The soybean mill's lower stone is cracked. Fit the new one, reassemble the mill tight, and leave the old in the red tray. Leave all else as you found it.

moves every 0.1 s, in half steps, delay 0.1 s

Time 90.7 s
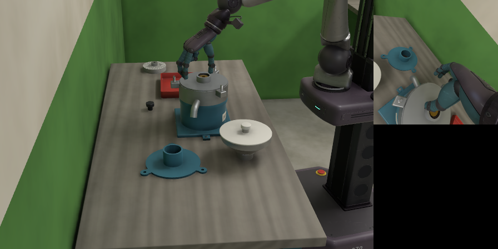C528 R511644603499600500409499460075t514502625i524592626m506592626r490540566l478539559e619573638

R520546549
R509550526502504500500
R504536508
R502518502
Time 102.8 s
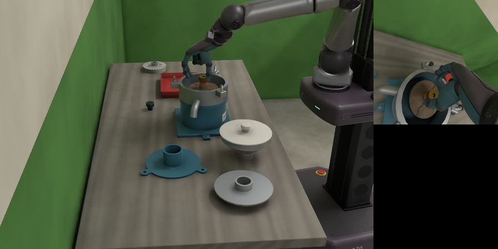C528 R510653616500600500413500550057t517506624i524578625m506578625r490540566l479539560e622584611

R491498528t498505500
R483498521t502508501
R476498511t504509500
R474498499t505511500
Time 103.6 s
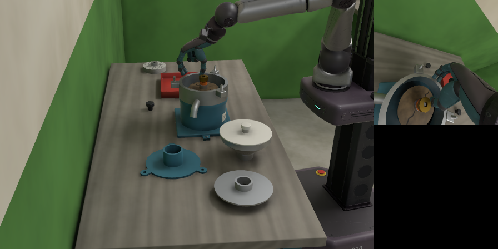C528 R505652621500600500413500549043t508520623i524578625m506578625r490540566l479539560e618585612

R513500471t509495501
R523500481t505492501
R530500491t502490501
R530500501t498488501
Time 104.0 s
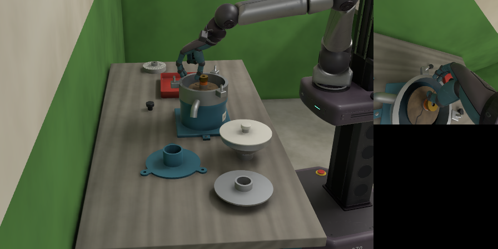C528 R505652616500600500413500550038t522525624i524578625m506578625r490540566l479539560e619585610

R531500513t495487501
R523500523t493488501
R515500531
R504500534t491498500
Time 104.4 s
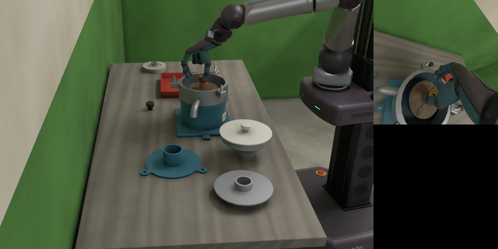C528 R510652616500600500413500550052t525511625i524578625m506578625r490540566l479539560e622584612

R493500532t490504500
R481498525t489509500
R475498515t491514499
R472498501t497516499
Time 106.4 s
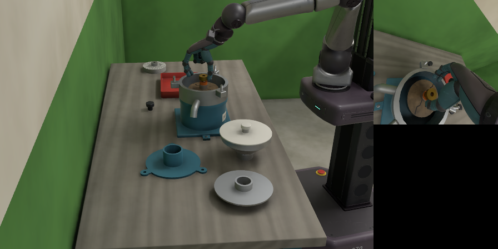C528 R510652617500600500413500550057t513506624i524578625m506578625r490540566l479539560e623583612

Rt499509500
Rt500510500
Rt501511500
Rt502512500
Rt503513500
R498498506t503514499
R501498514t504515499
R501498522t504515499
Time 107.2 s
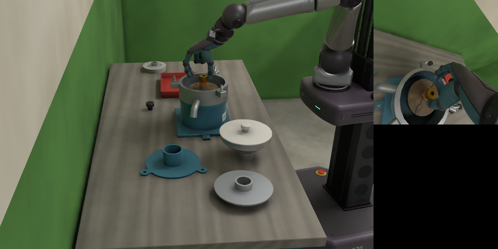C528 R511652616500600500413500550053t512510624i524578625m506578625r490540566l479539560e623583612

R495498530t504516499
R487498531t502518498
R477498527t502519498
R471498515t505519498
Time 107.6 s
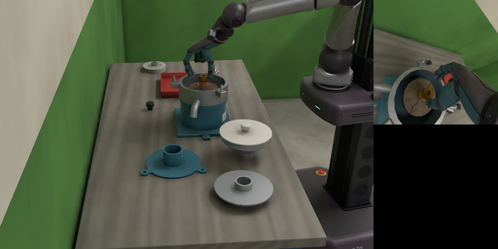C528 R511652620501600500413501549053t512510624i524578625m506578625r490540566l479539560e623582614

R470498499t507513499
R475498487t506505500
R483498483t503498501
R489498478t499490501
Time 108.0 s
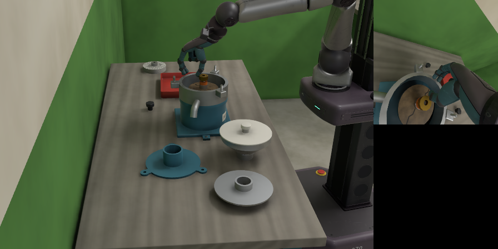C528 R506652621500600500413500550034t517529623i524578625m506578625r490540566l479539560e618584613

R499496478t497487501
R509498478t497487501
R519500479t498486501
R527500487t498483501
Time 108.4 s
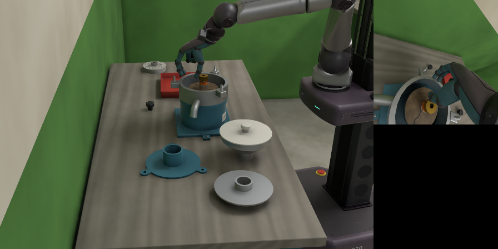C528 R504652617500600500413500550037t516526623i524578625m506578625r490540566l479539560e617585611

R534502498t496481501
R535502512t492481501
R527502523t490486500
R517498531t490495499e512494507
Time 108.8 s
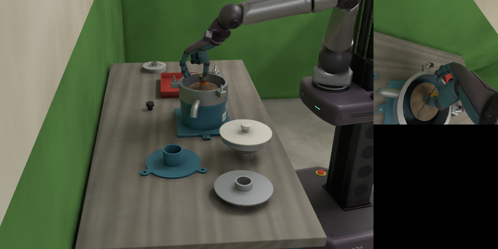C528 R509652615500600500413500550053t520510624i524578625m506578625r490540566l479539560e621584611

R505498530t494501499
R495498528t498504500
R485498523t503508501
R479498517t505509501
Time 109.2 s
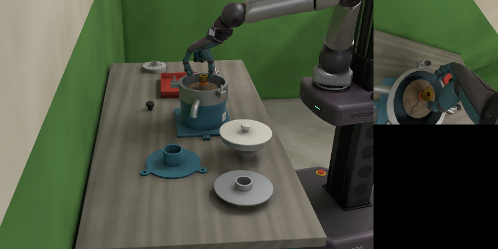C528 R510652620500600500413500550057t510506624i524578625m506578625r490540566l479539560e623583613

R476498505t506510500
R474498495t507512500
R477498481t509512500
R483498473t511509500
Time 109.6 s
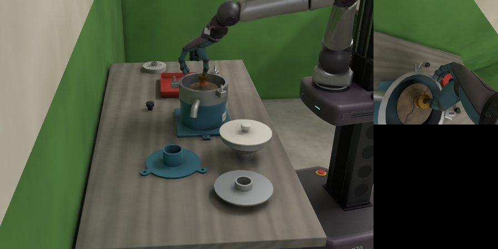C528 R507652622500600500413500549051t508512624i524578625m506578625r490540566l479539560e619584613

R494500466t513505501
R505500468t511498501
R517502475t507494501
R525500485t503491501
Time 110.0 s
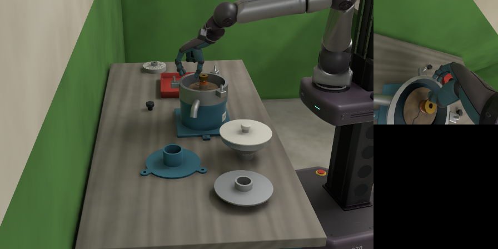C528 R504652617500600500413500549037t519526623i524578625m506578625r490540566l479539560e618585611

R530500497t499490501
R530500507t496490501
R527500517t494490501
R521500527t493492501
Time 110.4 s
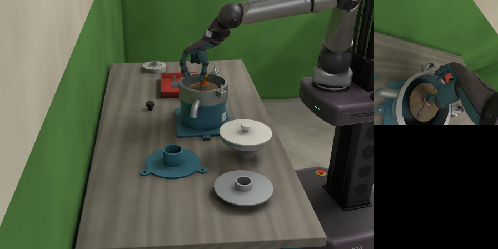C528 R508652615500600500413500550044t525519624i524578625m506578625r490540566l479539560e621585611

R528500533t491496500
R533500530t490501500
R530498501t489505499
R516498465500504500500t496505499
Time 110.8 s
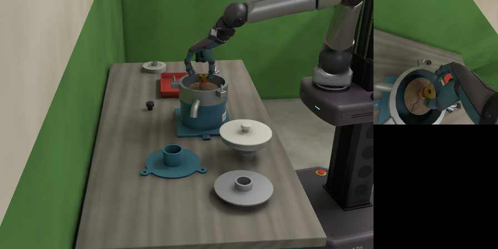C528 R513652619500600500413500550054t517509625i524578625m506578625r490540566l479539560e625582614

R506498460500536500500t500504500
R501498476500572500500t502503500
R502498492500600500500
R502498500500608500500t501501500
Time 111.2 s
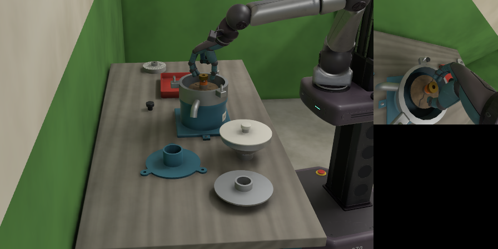C528 R515652614500600500424500565048t514514624i524578625m506578625r490540566l479539560e625587607

R502500502502582500500
hold
R502500504500516498500
R502498504
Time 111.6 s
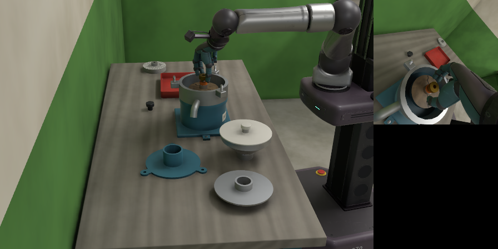C528 R515652614499600501464499593048t515515624i524578625m506578625r490540566l479539560e616599596

hold
hold
Rt500505500i500495500m500495500
hold
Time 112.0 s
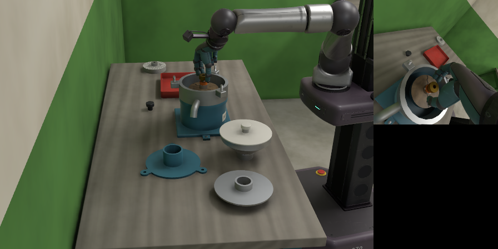C528 R515652614500600500466500594047t515516624i524578625m506577625r490540566l479539560e615599596

Ri500496500m500495500
Rt500504500i500496500m500495500
Rt500504500i500496500m500495500
Rt500504500i500496500m500495500
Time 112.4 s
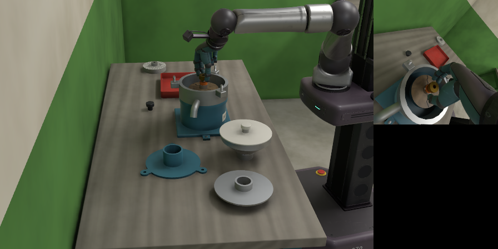C528 R515652614500600500466500594035t515521624i524572625m506570625r490540566l479539560e615599596

Rt500504500i500496500m500495500
Rt500504500i500496500m500495500
Rt500504500i500496500m501500500
Rt500504500i500496500m500501500
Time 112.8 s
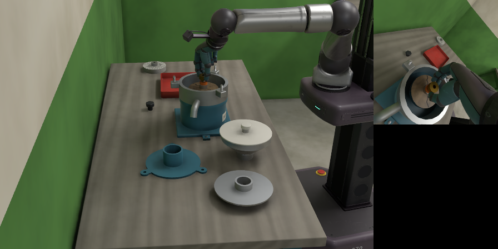C528 R515652614500600500466500594025t515526624i524566625m506566626r490540566l479539560e615599596

Rt500502499i500499500m500498499
Rt501510498i499496499m500493498r500500498l500500499
Rt501515496i499493498m500491497r500500497l501500497
Rr500500497
R500498502500480500500t501515496i499493498m499491497r500500497l501501497
R500498502498440500500r500500497
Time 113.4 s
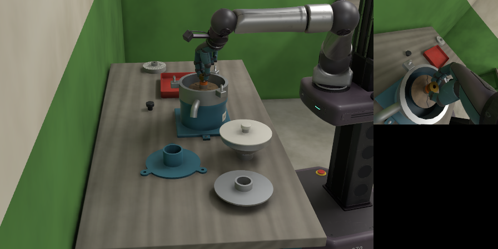C528 R515652614500600500465500594022t515528624i524565625m506565625r490540563l479539557e615599597

R500498502498400500500r500500497l500500498
R502496502498378500500r500500497l500500498e570404593
R502498502500372502500t501516495i499493498l500500498
R502498502500370502500t501518495i499492498m500491497r500501498l500501498
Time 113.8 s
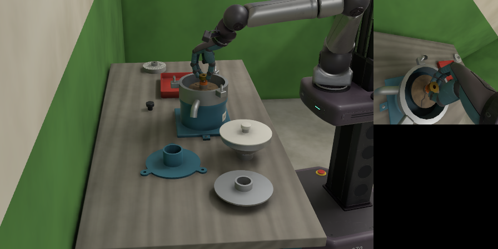C528 R515651614501600500420501560022t515528624i524565625m505564625r490540559l479540554e624588606

R502498502500376502500t501520494i499491498m500490497r500501498l500501498
R502498502498386502500t501521493i499490497m500489496
R502498502498396502500r499501499l500501499
R502496502498400502500l500501499
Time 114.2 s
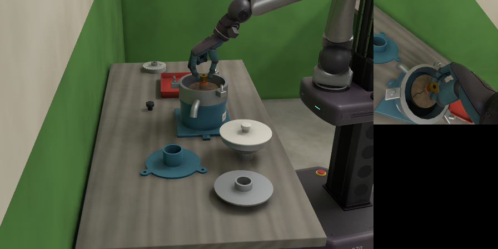C528 R515652614501600500400501492021t516528624i524565625m505564625r490541557l478541552e625573632

R502496502500402502500
R502496500500400502500r500502499
R502496500498392500500e435510519
R502496500498380500500
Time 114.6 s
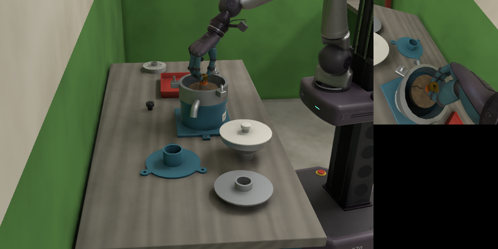C528 R515651614500600501421501438021t515528624i524565625m505564625r490543556l478542551e618571645

R502494500498372500500t501518494i498491497m500490496
R502494500498368500500t501519494
R502494502498368500500t501520494
R502494502498370500500t501522493e386562497
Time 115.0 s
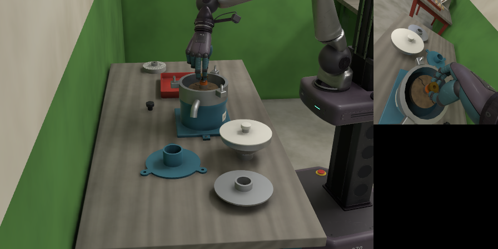C528 R515651614500600501485501401022t515527624i523564625m505564625r490543556l478542551e603576646

R502496502498370498500
R502500504500378498500
R502500504500412498500
hold
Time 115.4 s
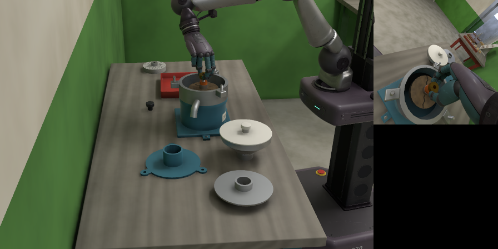C528 R515651614499600500557500418022t514528624i523564625m505564625r490543556l478542551e584586645

hold
Rt501515496i499494498m501493497
hold
Rt502515496
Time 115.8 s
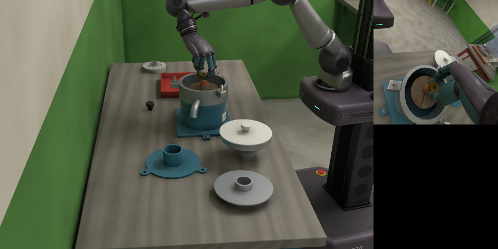C528 R515651614500600500566500425022t514527624i523565625m506564625r490543556l478542551e580590644

R502488502i499494499
R502470502
R492460510500508500500
R477460523500518500500
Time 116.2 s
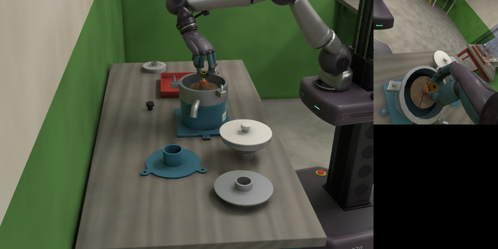C528 R515648614500600500566500425022t515528624i524565625m507565625r490543556l478542551e580590644

R454476544500536500500t501516496i499493498m499491497
R431498565500554500500t502518495i499492497
R419520578500568500500t502520494i499491497m499489496
R416534580500576500500t502521493i499490497e477518527
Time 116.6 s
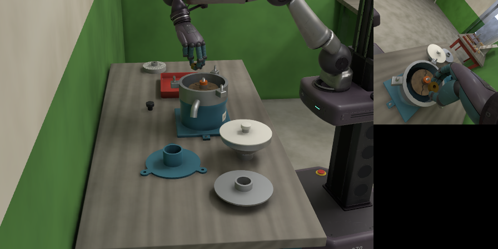C528 R506645622500600500547500412022t515528624i524565625m506564625r490543556l478542551e578591648

R421538576500580502500
R425544572500582502500
R429546567500582502500
R431548565500582502500
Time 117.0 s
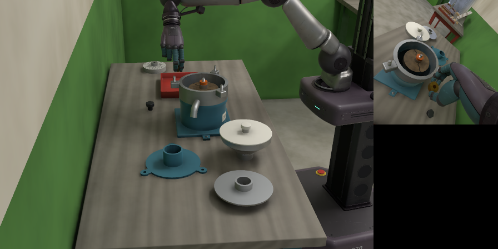C528 R492652634501600500501500400021t515528624i524565625m506564626r490543556l478542551e575593652

R435550563500580502500
R437554561500582502500
R437560561500582502500e491510486
R437564559500582502500
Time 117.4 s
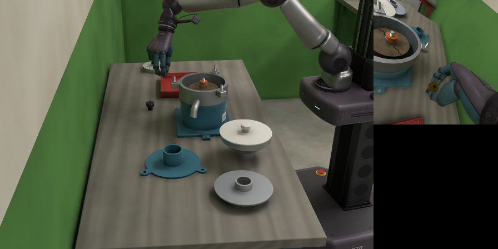C528 R479661645501600500454500411021t515528624i524565625m506564626r490543556l478542551e574594654

R439574559502582502500
R441584557502582502500
R446594551502578502500
R456600542500570502500
